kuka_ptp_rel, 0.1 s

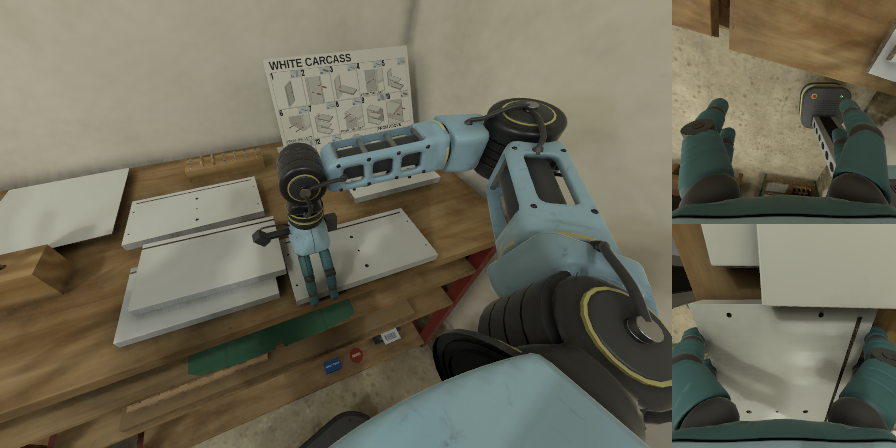R joints 103 55 -103 123 -86 83 -99, 393 -175 7, 0 0 -100, 97 -25 0, 112, tips 19 -84 120, 19 85 120, -19 85 120, -19 -84 120. L joints 159 63 -136 92 -63 108 -68, 415 393 236, 0 0 -100, 0 -100 0, 112, tips 19 66 131, 19 -66 131, -19 -66 131, -19 66 131. Torso joints 577. Base. Head -35 46. Camera 119 -43 438, 57 -40 -72, -57 -82 0

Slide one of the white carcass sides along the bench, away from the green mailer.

R: PTP_REL {A1 0.12, A2 3.89, A3 -0.06, A4 1.11, A5 -0.46, A6 0.76, A7 -2.66}
L: PTP_REL {A1 -0.03, A2 0.03, A3 -0.03, A4 -0.07, A5 -0.03, A6 -0.01, A7 -0.09}
SET_base({forward 0.0, left -0.1, turn_left -0.05})
